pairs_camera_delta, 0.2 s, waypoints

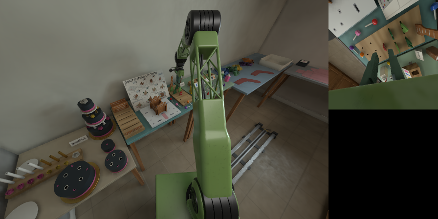R 138 -272 1095, 0 71 71, -34 -67 66, 26. Base. Camera 1632, 0 -70 -71

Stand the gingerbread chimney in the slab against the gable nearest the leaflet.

position x=-17 y=-39 z=+32 rotation rx=+0.5 ry=-4.9 rz=-5.0 | base forward=+0 left=+0 turn_left=+0.0
